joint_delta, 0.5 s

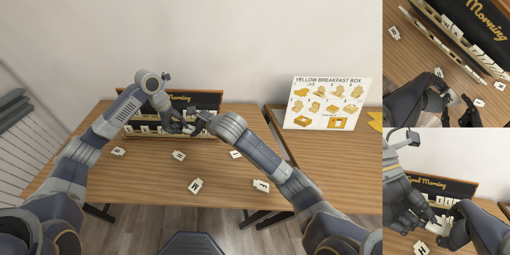R joints 23 52 -62 112 22 -86 77, 507 8 1001, 16 47 -87, 98 -16 10, 33, tips 16 15 125, 15 80 126, 6 45 65, -10 43 57, -22 41 52. L joints 26 70 -57 85 76 -103 129, 511 41 1005, -8 -82 -57, -17 -55 82, 5, tips 17 -50 120, 20 -69 126, 4 -69 126, -10 -40 67, -21 -39 59. Torso joints 557. Base. Camera 114 4 1418, 69 3 -72, 4 -100 0

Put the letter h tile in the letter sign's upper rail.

R468525509494501455519505t499496500i500504500m500499508r500497508l501498507 L545555456491515514406495t500486494i500511498m501509497r500500500l500500500 B500500500
